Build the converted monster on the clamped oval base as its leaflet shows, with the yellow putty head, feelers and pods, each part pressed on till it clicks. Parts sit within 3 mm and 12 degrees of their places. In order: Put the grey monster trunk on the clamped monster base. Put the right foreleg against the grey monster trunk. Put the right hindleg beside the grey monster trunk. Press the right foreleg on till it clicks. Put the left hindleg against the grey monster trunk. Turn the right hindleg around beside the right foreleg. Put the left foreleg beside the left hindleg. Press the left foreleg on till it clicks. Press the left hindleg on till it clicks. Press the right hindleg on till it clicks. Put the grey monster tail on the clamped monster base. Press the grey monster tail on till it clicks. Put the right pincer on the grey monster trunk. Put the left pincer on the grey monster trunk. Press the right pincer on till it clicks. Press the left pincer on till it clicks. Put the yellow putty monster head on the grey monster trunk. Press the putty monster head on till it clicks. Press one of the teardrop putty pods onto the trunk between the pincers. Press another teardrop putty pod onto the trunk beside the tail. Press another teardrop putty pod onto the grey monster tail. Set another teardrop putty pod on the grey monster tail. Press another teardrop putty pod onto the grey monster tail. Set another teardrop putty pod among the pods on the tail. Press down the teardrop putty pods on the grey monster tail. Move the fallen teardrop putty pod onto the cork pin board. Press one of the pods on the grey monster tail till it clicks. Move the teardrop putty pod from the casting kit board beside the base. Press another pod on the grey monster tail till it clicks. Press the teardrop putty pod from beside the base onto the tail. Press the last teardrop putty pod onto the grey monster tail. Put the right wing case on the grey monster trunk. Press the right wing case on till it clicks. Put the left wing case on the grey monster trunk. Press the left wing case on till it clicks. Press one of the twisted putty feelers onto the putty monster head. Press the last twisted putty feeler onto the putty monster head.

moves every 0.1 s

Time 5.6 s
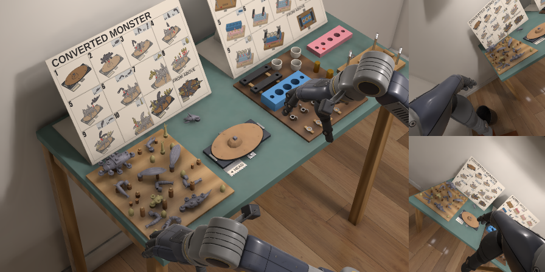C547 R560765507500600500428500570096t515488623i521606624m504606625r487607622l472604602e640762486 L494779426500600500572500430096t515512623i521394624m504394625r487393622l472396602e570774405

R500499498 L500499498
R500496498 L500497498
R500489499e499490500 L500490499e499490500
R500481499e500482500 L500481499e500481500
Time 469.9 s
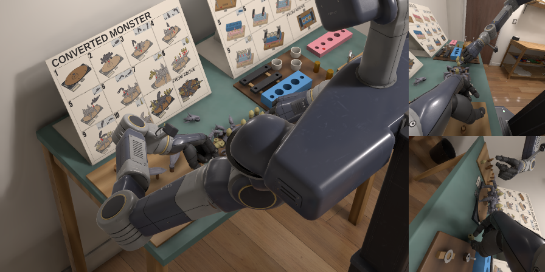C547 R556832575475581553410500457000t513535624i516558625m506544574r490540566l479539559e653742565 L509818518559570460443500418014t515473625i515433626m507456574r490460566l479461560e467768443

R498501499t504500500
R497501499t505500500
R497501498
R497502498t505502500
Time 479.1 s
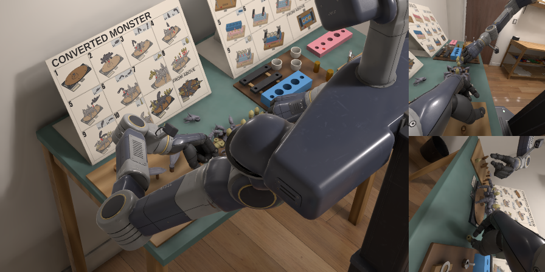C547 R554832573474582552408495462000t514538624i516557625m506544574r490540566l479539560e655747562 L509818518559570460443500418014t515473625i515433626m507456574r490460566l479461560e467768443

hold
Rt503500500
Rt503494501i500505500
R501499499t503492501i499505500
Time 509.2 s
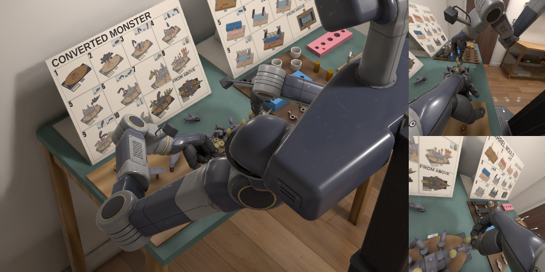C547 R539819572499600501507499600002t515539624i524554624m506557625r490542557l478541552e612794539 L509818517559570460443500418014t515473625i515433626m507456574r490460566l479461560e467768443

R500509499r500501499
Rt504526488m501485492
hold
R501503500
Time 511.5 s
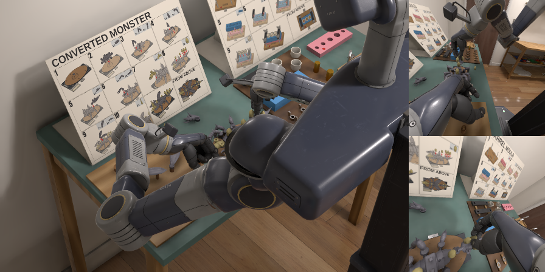C547 R539817572499600500507500600004t514538624i523556625m506558625r490542559l479541554e611793540 L509818518559570460443500418014t515473625i515433626m507456574r490460566l479461560e467768443

Rt500502499
Rt500501500i500499500m500499500
Rt500499500i500501500m500501500l500501499
Rt500498500i500503500m500503500
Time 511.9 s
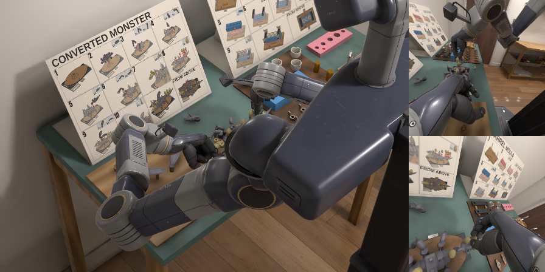C547 R539817572499600500507500600005t514537625i523556625m506558626r490542560l478540554e611793540 L509818518559570460443500418014t515473625i515433626m507456574r490460566l479461560e467768443

Rt500497500i500504500m500504500
Rt500497500
Rt500497500m500501500r500500502l500500502
Rt501498500m500499500r500498503
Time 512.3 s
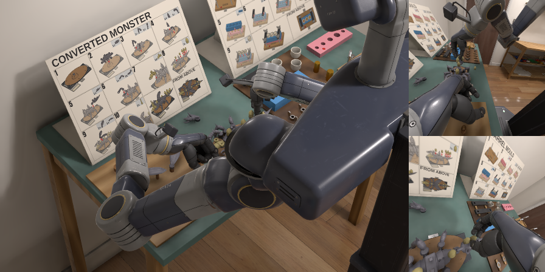C547 R539817572499600500507500600012t514534624i523559625m506562626r490542560l478541554e611793540 L509818518559570460443500418014t515473625i515433626m507456574r490460566l479461560e467768443

Ri500501500r500498504l501498505
Rl501498503
Rr500500502l501499503
Rr500500502
Rl500500502
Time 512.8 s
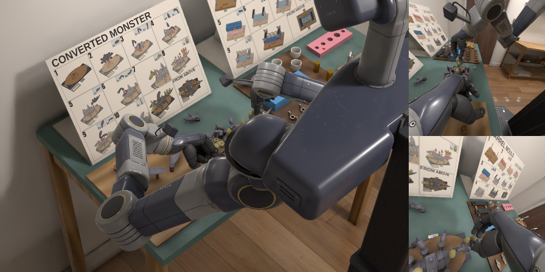C547 R539817572499600500507500600013t515533624i524560625m506561626r490540565l479539558e611793540 L509818518559570460443500418014t515473625i515433626m507456574r490460566l479461560e467768443

R501498499
R501496499
R501494500
R501493500
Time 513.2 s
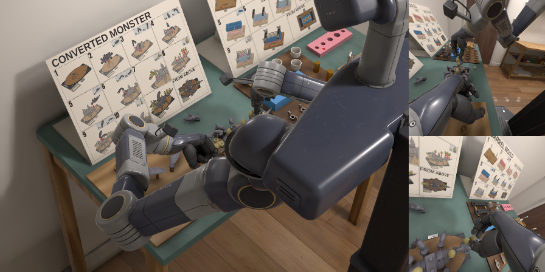C547 R539816572499600500507500600013t515533624i524560625m506561626r490540566l479539560e611793541 L509818518559570460443500418014t515473625i515433626m507456574r490460566l479461560e467768443

R501490499
R501487499
R500487499
R501488499
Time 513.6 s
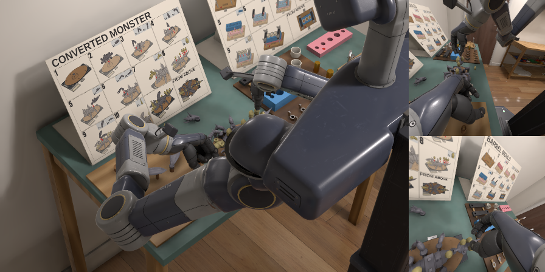C547 R539811572499600500507500600013t515533624i524560625m506561626r490540566l479539560e609792543 L509818518559570460443500418014t515473625i515433626m507456574r490460566l479461560e467768443

R501493499
hold
hold
R501499500
Rt500498500i500502500m501502500
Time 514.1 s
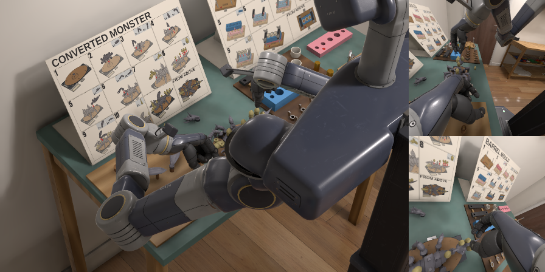C547 R539809572499600500507500600013t515533624i524560625m506561626r490540566l479539560e608791544 L509818518559570460443500418014t515473625i515433626m507456574r490460566l479461560e467768443

R502494499500497500500
R502490498500492500500t500499500
R504493497500486500500e513498501
R505497496500480500500e522500496
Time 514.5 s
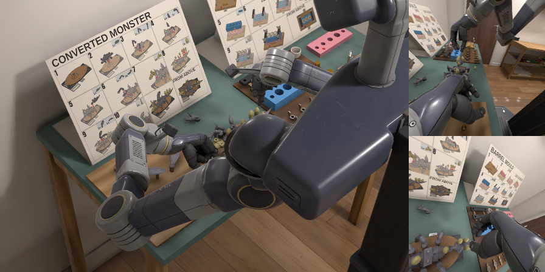C547 R540806571500600500491500600016t515531624i524562625m507562626r490540566l479539560e611791545 L509818518559570460443500418014t515473625i515433626m507456574r490460566l479461560e467768443

R507499494500475500500e528501490
R507500493500472500500e532500489
R507500493501470500500e533497491
R507500494500469500500e534493496
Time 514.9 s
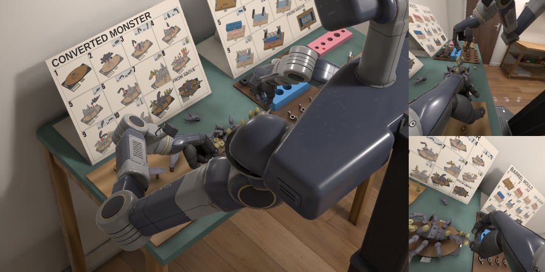C547 R542807568500600500450500587016t515531624i524562625m507562626r490540566l479539560e624791541 L509818518559570460443500418014t515473625i515433626m507456574r490460566l479461560e467768443

R507499494500470500500e534488501
R507499494500470500500e533484505
R508500493500470500500e531481507
R508500493500470500500
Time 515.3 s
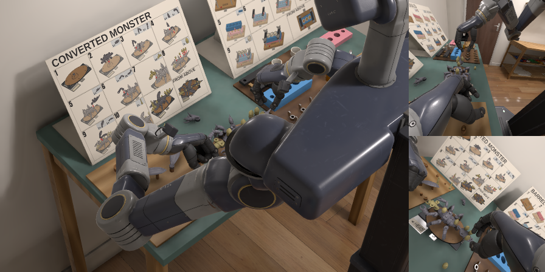C547 R545807566500600500417500556016t515531624i524562625m507562626r490540566l479539560e639784542 L509818518559570460443500418014t515473625i515433626m507456574r490460566l479461560e467768443

R507499494500470501500
R507499494499470500500
R507500494499470500500
R506500494500470500500
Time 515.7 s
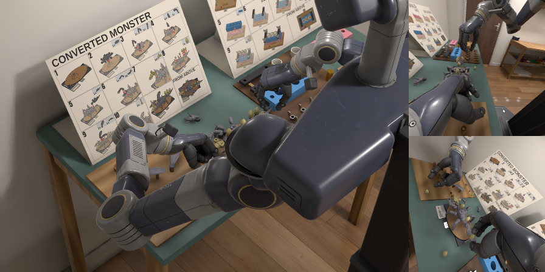C547 R548807564500600500401500513016t515531624i524562625m507562626r490540566l479539560e648774548 L509818518559570460443500418014t515473625i515433626m507456574r490460566l479461560e467768443

R507499494500470500500
R507499493500469500500
R506500493500469500500
R506500493500470500500
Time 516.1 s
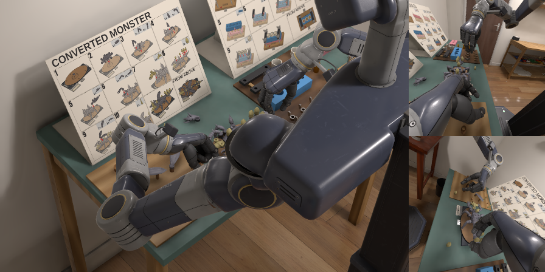C547 R551807561500600500405500468016t515531624i524562625m507562626r490540566l479539560e649766554 L509818518559570460443500418014t515473625i515433626m507456574r490460566l479461560e467768443

R507499494500470500500
R507500494500469500500
R507500493500469500500
R506500493500470500500
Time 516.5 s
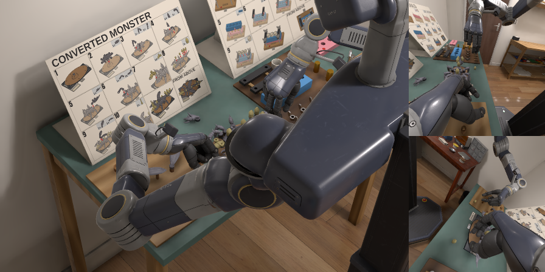C547 R554807559500600500430500429016t515531624i524562625m507562626r490540566l479539560e645763561 L509818518559570460443500418014t515473625i515433626m507456574r490460566l479461560e467768443

R506499493500470500500
R506501493500470500500e481490518
R506513494500473499500e482494514
R506525495500478499500e483502508
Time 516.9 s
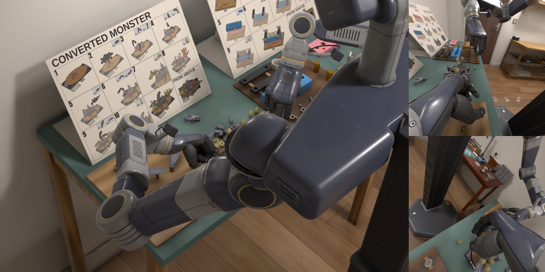C547 R556810556500600500465500406016t515531624i524562625m507562626r490540566l479539560e637760567 L509818518559570460443500418014t515473625i515433626m507456574r490460566l479461560e467768443

R503534497500487500500e488509501
R501536498
R501529498
R501520499
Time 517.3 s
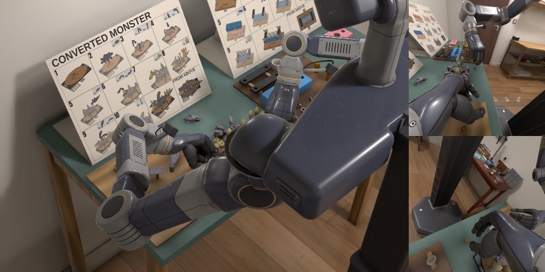C547 R557824556500600500472500404016t515531624i524562625m507562626r490540566l479539560e634765566 L509818518559570460443500418014t515473625i515433626m507456574r490460566l479461560e467768443

R500510500
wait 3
R501499499
hold
R501499499
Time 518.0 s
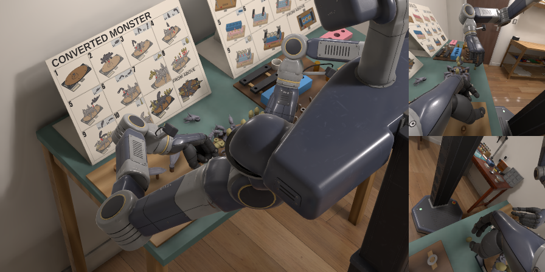C547 R557826556500600500472500404016t515531624i524562625m507562626r490540566l479539560e634766565 L509818518559570460443500418014t515473625i515433626m507456574r490460566l479461560e467768443

hold
hold
R500504498500499500500
R500510498
R500512498
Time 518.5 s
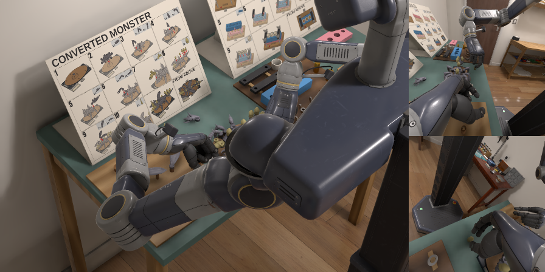C547 R557829556500600500473500404016t515531624i524562625m507562626r490540566l479539560e634766565 L509818518559570460443500418014t515473625i515433626m507456574r490460566l479461560e467768443

R500511499
R501509499
R501507499
hold
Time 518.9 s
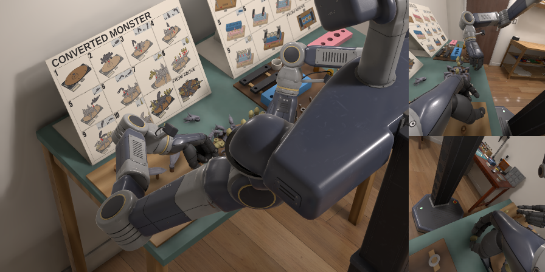C547 R557832556500600500473500404016t515531624i524562625m507562626r490540566l479539560e633768564 L509818518559570460443500418014t515473625i515433626m507456574r490460566l479461560e467768443

hold
hold
Rt500506500i500496500m500494500
hold
Ri500496501m500494500
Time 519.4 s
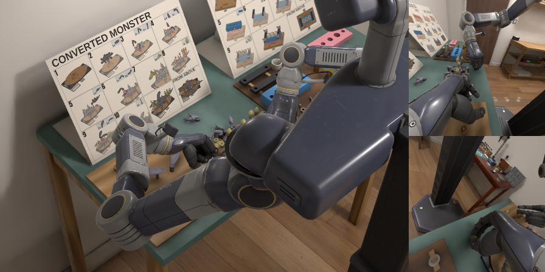C547 R557832556500600500473500404009t515535625i524559625m507559626r490540566l479539560e633768564 L509818518559570460443500418014t515473625i515433626m507456574r490460566l479461560e467768443

Rt500500499i500496500m499499499
Ri500495500
Ri500493500
Rt500504499i500499499m500498499
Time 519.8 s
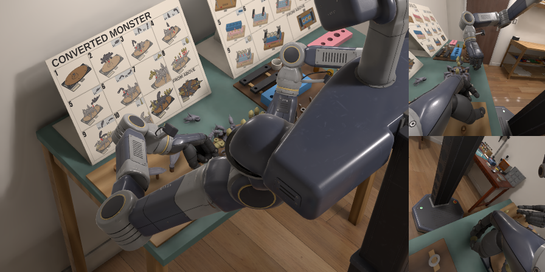C547 R557832556500600500473500404008t515534624i524555627m506558625r490540566l479539560e633768564 L509818518559570460443500418014t515473625i515433626m507456574r490460566l479461560e467768443

Rt501505499m500497499r500501499l500500498
Ri499501499r500501498 L500495499
Rm500498500l500500497 L501487499
R500498499r500500498 L500477499500499501500
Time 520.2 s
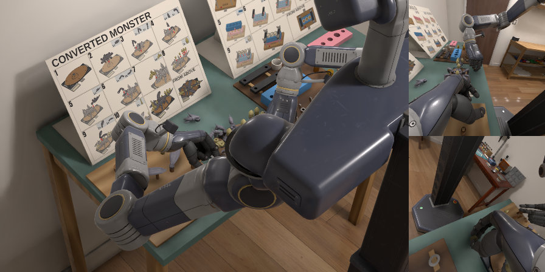C547 R557832556500600500473500404007t515535624i523557626m506557625r490541564l478539557e633768564 L509814518559570460443500418014t515473625i515433626m507456574r490460566l479461560e466768442

R500495499i500498499 L500467499500498504500
R500490499 L499470499502495510500e488480488
R501485499 L498483499503490519500
R501476499e502489507 L497494498504485524500
